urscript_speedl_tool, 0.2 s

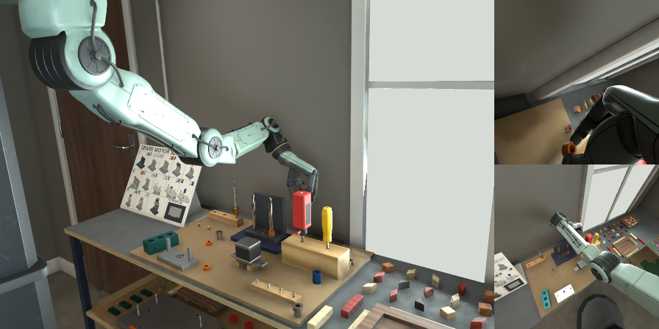R 153 470 1265, -9 94 -33, 97 0 -25, 5, tips 20 39 148, 21 74 151, 8 52 82, -13 50 73. Base. Camera 641, -1 26 97, 100 6 0

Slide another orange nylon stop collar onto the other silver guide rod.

speedl(in_tool([0.000, 0.000, 0.000, 0.00, 0.00, 0.00]), a=5)
rq_move(255)
set_thumb([0.000, 0.000, 0.000])
set_index([0.000, 0.000, 0.000])
set_middle([0.000, 0.000, 0.000])
set_ring([0.000, 0.000, 0.000])
set_base([0.000, 0.000, 0.00])
